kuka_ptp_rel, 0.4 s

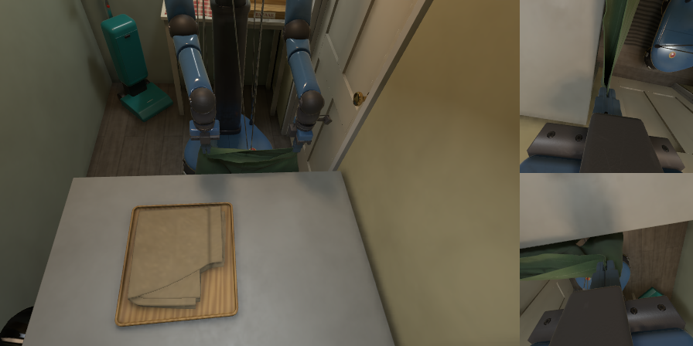R joints -10 21 69 0 -90 10, 557 -131 114, 1 0 -100, -1 -100 0, 5. L joints -1 21 68 0 -88 -89, 565 203 109, 1 0 -100, -100 1 -1, 3. Torso joints 815. Base. Camera 1222 -110 937, -55 16 -82, 13 99 10

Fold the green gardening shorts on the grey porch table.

R: PTP_REL {A1 0.03, A2 0.26, A3 -0.53, A4 0.01, A5 0.19, A6 -0.03}
R: GRIP(1.3)
L: PTP_REL {A1 0.00, A2 0.27, A3 -0.54, A4 0.00, A5 0.20, A6 -0.01}
L: GRIP(0.9)
SET_base({forward 16.0, left 0.0, turn_left 0.00})
